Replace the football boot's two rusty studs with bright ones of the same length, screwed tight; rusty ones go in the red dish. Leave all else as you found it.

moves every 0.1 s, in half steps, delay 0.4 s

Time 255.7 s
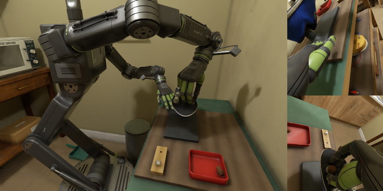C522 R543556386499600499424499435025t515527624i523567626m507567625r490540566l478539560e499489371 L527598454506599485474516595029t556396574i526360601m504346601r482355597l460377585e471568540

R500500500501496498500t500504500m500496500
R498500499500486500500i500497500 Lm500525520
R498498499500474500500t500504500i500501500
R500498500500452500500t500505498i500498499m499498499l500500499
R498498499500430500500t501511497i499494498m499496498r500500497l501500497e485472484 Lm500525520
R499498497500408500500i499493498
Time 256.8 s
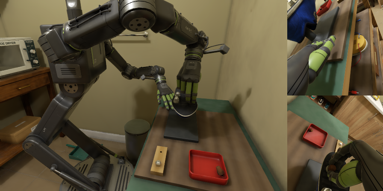C522 R543556386499600500481499402010t516534624i524560625m505558624r490540563l479539557e493482363 L527597454506599484474516595028t556396574i526359601m504347602r482355597l460377585e471568540

R502498501500384500500t500515495i498488496m500498500l500500498e431528409
R503496503500386500500t499513496m501499500r500501497l500500498 Lm502524520
R502498501500396500500t500509497i497490497m501500501l500501498
R499498502500406500500t500507498i498492497m501501501r500501498
R499498504500416500500t500506498i498494498m500502501
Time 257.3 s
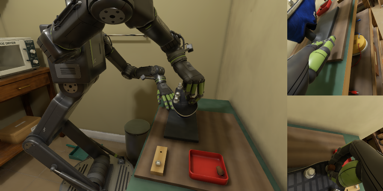C522 R543556385500600499579500438007t516535623i525560625m505554623r490540559l479540554e478483341 L527597454506599485474516595028t556396574i526359601m504347602r482355597l460377585e471568540

R499498504500424500500t500507498i499492498r499502499l500501499
R499498504501430498500t501508498i498491497m500501501
R499498502502434501500t501510497i498489496m500499500e495530490
R499498502500432500500t502509498i498491497m500499500e503552491
R499498502500428500500i498492497 Lm500524520
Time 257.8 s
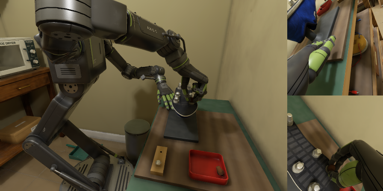C522 R543556385499600499597501523008t514535624i524560626m506556624r490541557l479541551e465490328 L527597454506599485474516595028t556396574i526359601m505347602r482355597l460377585e471568540

R497498501500426500500t502505499i499494498m501502501
R497498501500420500500t501504499i499494498l500500501
R497500501500410500500t501503499i499494499r500500502
R497500501498402499500r500499502l501499502
R497500501497392501500t501502499i499494498r500499502l501499502
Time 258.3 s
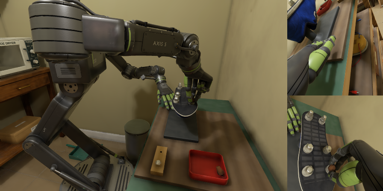C522 R544556385500600500563501578008t515535624i524560626m506556624r490543556l478542551e467500328 L527597454506599485474516595029t556396574i526359601m505347602r482355597l460377585e471568540

R497500501497386501500i499495498r500499502l501499502e582504584
R497500501500384500500t501502499 Le512498490
R496500499498388499500t501504499i499494498m500502501r500500502l500500502 Lm500525521
R498500499497402501500t501508498i498492498m500499500r500501500l501500500
R498500499497414501500t502509497i498492497r500501498l500501499
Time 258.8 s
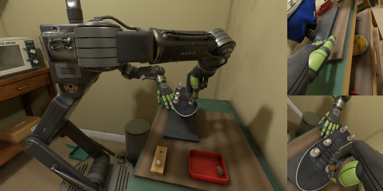C522 R544556386500600500477500597010t515534624i524560626m507557625r490542558l478541553e485505342 L527598454506599485474516595029t556396574i526359601m505346602r482355597l460377585e471568540

R498500499498420499500t502511497i498491497m500498500l500501498e528476562
R499500497498424499500t502508498i499492497m499500500r500501497l500501498e520452556
R499498497498438499500t501509498m500501501l500500498e514458543
R499500497500468500500
R500500496500490500500t502508498r500500499l500500499
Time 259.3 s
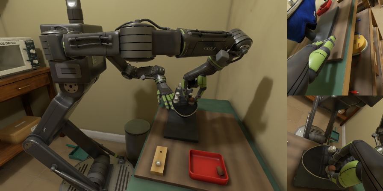C522 R543556386500600501408499539009t515534624i523559626m506556624r490542559l478541553e498503363 L527598454506599485474516595029t556396574i526359600m504346602r482355597l460377585e471568540

Rt502507498i499494498
hold
Rt501504499i499496499
R499500497500504500500t500501500i500499500 Lm500526520
R500500496500514500500t500498500i500502500m500502500 Li500501500
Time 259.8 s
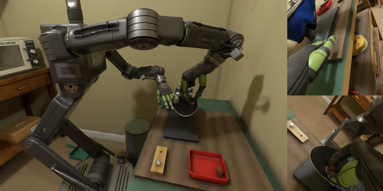C522 R543556386499600500400499504009t514534624i524559626m506556625r490543556l478541551e500497369 L527598454506599485474516595029t556396574i526359600m504346602r482355597l460377585e471568540

R501496496500532500500t500496500i500504500m500504500
R501494496500556500500t501493500i500507500m500509500r500499502l500499501e489498477 Li501497496
R499490497501586498500i500506500m500510500r500497503
R498488499501606498500t501497500r500498506l501498505 Lm500526521
R497492497500614500500m500503501r500499504l501499504
R498496499502616501500m500499501r500500503
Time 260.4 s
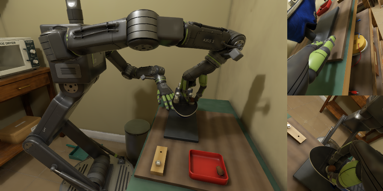C522 R544556386499600500402499520015t514531624i524562626m506560625r490543556l478542551e499498366 L527597454506599485474516595027t556396574i526362604m504347602r482355597l460377585e471568540

R497496501503614499500m500499500r500500502l500500502 Li500497496
R497494501501612498500i500499500r500500502e418480416 Lm501525520
R499496502501612498500r500500502l500500502
R499496502503606499500r500500502e426472447
R499496504503592497500r500500502l501500502
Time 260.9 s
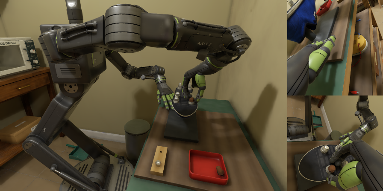C522 R543555385499600499464501593026t515527624i524567626m506567626r490540562l478540556e484497342 L527597454506599485474516595028t556396574i527360601m504347602r482355597l460377585e471568540

R499496504501582496500r500500502e457456484
R499498504503574499500
R499496504502562501500l500500501e484440513
R499498504500556500500 Lm501524520
R499498502500554500500e500446528
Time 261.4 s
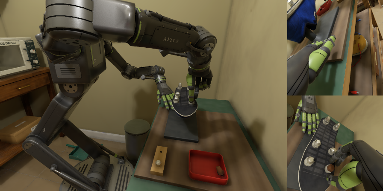C522 R543555385500600499556501583025t515527624i524566626m506567625r490540565l478539558e467487330 L527597454506599485474516595028t556396574i526359601m504347602r482355597l460377585e471568540

R499500502502554501500e503474516
R499500502499558502500e508502503
R499498502500566500500e516524497
R502498501501570498500e524534498
R502498501500580500500e540542508
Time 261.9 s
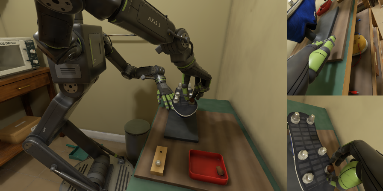C522 R543554385500600499592500539025t515527624i524566626m506567625r490540566l478539559e465474335 L527598454506599485474516595029t556396574i526359601m504346601r482355597l460377585e471568540

R502500501500598500500e559536530
R501500503500610500500
R500500504500614500500 Lm502524521
R501500503500614500500e568488587
R499500502499614502500
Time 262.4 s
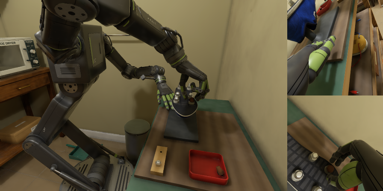C522 R543554385500600499598500482025t515527624i524566626m506567625r490540566l478539559e471481335 L527597454506599485474516595029t556396574i526359601m504347602r482355597l460377585e471568540

R499498502499614502500e551502581 Lm501525521
R500500500499612502500 Lm500526521
R500502500500612500500
R498510499500614500500e531526554
R500510500500594500500e521514546 Lm500525520
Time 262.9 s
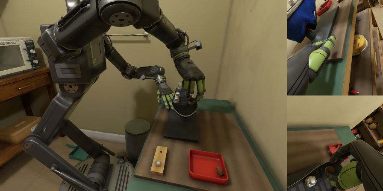C522 R543554386500600499532499405025t515527624i524566626m506567625r490540566l478539559e489482354 L527598454506599485474516595029t556396574i526359601m505346602r482355597l460377585e471568540

R502504501501566498500e516514527 Lm500523519
R499502497500536500500
R499500497500514500500
hold
Lm500523519
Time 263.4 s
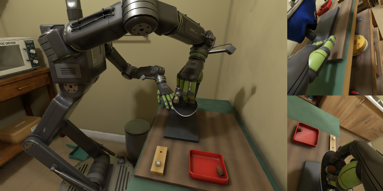C522 R543556386499600499436499423025t515527624i524566626m506567625r490540566l478539560e498487370 L527597454506599484474517595028t556396574i526359601m505347603r482355597l460377585e471568540

Rt500501500i500498500m500499500
Rt500505500i500494500m500495500
R500500500500498500500i500493500 Lm501523519
R500500500500496500500t500505500m500495500
Rt500504500i499497499m500495500
R498498499500492500500t500501500i499498499m500499500
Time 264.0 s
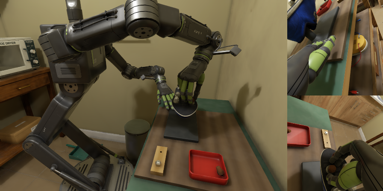C522 R543556386499600499424499435025t515527624i524566626m506567625r490540566l478539560e499489371 L527598454506599485474516595029t556396574i526359600m504346602r482355597l460377585e471568540

R498498499502480501500t500505498i499495498m500499499r500500499l501500499
R498498499500460500500t500507498m500499499r500500497l501500497 Lm500523519
R498498499500438500500 Li500501500
R498498499500416500500i499494499m500498499r500500497e480470473
R498498499500398500500t500508498m500497499r500500497l500500498 Li500497496m500523519
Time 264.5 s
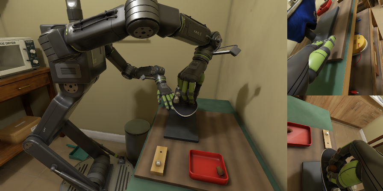C522 R543556386499600499428499431013t515532625i524560625m506560625r490540566l478539559e499488371 L527598454506599485474516595029t556396574i526359600m505346601r482355597l460377585e471568540

R499498497500388500500t500509497i499493498l500500498e464466448
R497498497500386500500t501511497i499492498m500496499r500500497l500501498
R496498499500386500500t501513496i499492497m500496498r500500497l501501498e449500417
R499498497500384500500t501515495i498492497m500496498l500501498 Lm501524519
R503498499502384501500t500510497i498492497m500499499r500501497l500501498 Lm501524520
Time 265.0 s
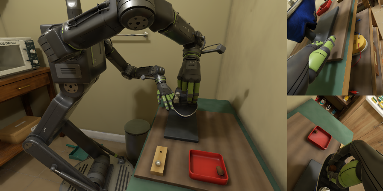C522 R543556386499600499483499401011t515533624i524559626m506560624r490540562l479539556e494483365 L527598454506599485474516595027t556396574i526362603m504346601r482355597l460377585e471568540

R502498501500384500500t499509497l500500498e429536410
R502498501500392500500i498490497l500501498 Lm501524520
R500498500501406498500t501510497m500499500r500501499
R499498502501412498500t502513495i498489496m500497499 Lm501524520
R499498502500420500500t503514495r499501499
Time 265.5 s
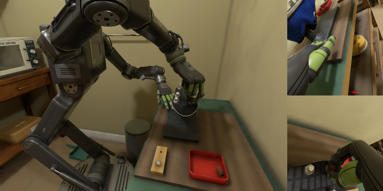C522 R543556385499600500586501449009t515535624i524560626m506557623r490541558l479541553e475485338 L527597454506599485474516595028t556396574i526360601m504347602r482355597l460377585e471568540

R500498500500428500500r499501499
R499496502500432500500i497489496
R499496502500430500500t503511496m500498499r500501499e501540492
R499496502500428500500t503510497i497490497m500499500e510556495
R500496500500428500500t503512496i498489496m500498499 Lm500524520
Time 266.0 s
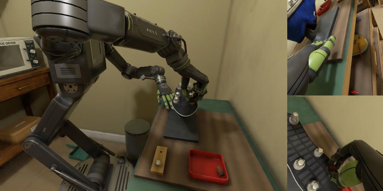C522 R543556385500600499595501531008t514535623i525559626m506557624r490542556l478542551e465491328 L527598454506599485474516595028t556396574i526360601m504347602r482355597l460377585e471568540

R499498502500422500500t502509498i498490497m500499500
R499498502498412499500t502509497
R497498501498404499500
R497498501500396500500t502509497e572512559 Lm500524521
R498498499500388500500t502508498m500500499
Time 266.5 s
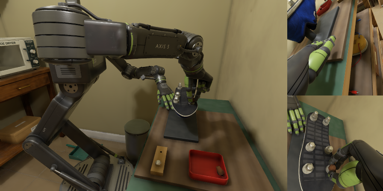C522 R544556385499600500555501583009t515535623i525560626m506557624r490543556l478542551e469502328 L527598454506599485474516595029t556396574i526360601m505346601r482355597l460377585e471568540

R498498499498384499500e582502590
R498498499498384499500 Lm500524520
R498498499497396501500m500499500 Lm500525520
R498498499497412501500e541494575
R498500499498418499500e530472564 Lm500524520
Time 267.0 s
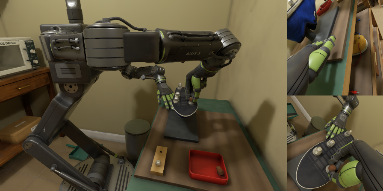C522 R544556386500600500463500593009t515534624i524559626m506558624r490543556l478542551e488505346 L527598454506599485474516595029t556396574i526359601m505346602r482355597l460377585e470568540

R498498499500422500500e523456560 Lm500524520
R499498497500434500500e514456548
R499498497500460500500t503508498i498492497m500501501
hold
R499498497500498500500t504510497i498491497m500499500
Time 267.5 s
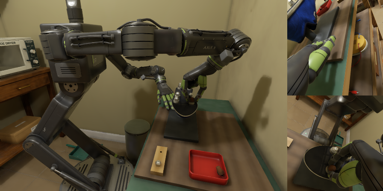C522 R544556386500600500404500529009t514534624i524559626m506558624r490543556l478542551e499500365 L527598454506599484474517595029t556396574i526359601m504347602r482355597l460377585e471568540

Rt504511496
Rt503509497i499493497
R501500498500502500500t501503499i500497499m500500499
R501498498500508500500t500499500i500501500m500502500 Lm501525520
R499496497500526500500t500496500i500503500m500504500
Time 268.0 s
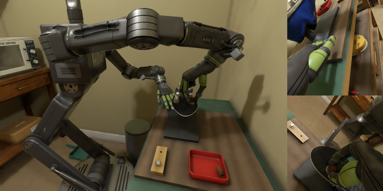C522 R543556386499600500400499504010t514534624i524559626m506558624r490543556l478542551e500497369 L527598454506599485474516595029t556396574i526359601m504346602r482355597l460377585e471568540

R499494497501548498500t500494501i499505500m500505501
R499490497501578498500t501493500i500508499m500507500r500498504l500498504e482492455
R498488499500602500500t501496501i500505500m500505501r500499503l500499503e467488433
R498492499500610500500t501498500r500498507l501498506e453490414
R498496499500614500500r500499504l500500503e435502399
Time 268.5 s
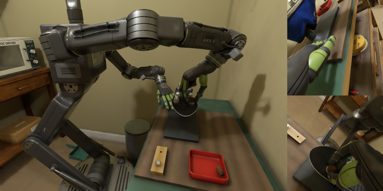C522 R544556386499600500403499523017t514530624i524562626m506562624r490543556l478542551e499498366 L527597454506599485474516595029t556396574i526359601m505347602r482355597l460377585e471568540

R498496499503614499500t500501500l500500503
R498496499503612499500r500500502l500500502e417486412
R498498499501612498500r500500502 Lm500524519
R497498501501608498500r500500502
R499498504503596499500r500500502l501500501e437466462
